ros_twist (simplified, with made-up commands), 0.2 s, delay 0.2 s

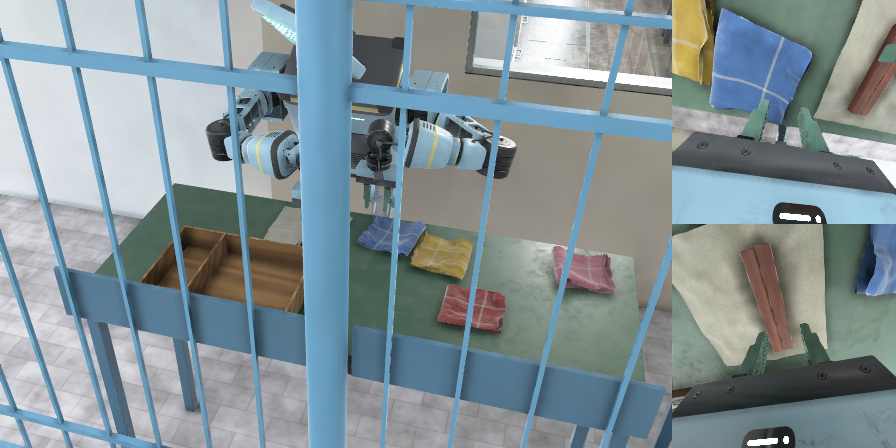R 505 36 57, -1 0 -100, 0 100 0, 45. L 408 183 90, 5 0 -100, -1 -100 0, 41. Base. Camera 2002 533 1170, -79 -23 -58, -28 96 0

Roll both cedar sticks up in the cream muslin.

right_twist: {linear: {x: 0.044, y: 0.065, z: -0.009}, angular: {x: -0.06, y: 0.05, z: -0.01}}
right_gripper: {position: 0.042}
left_twist: {linear: {x: -0.003, y: -0.114, z: -0.047}, angular: {x: -0.07, y: -0.04, z: 0.02}}
left_gripper: {position: 0.041}
cmd_vel: {linear: {x: 0.000, y: 0.000}, angular: {z: 0.00}}
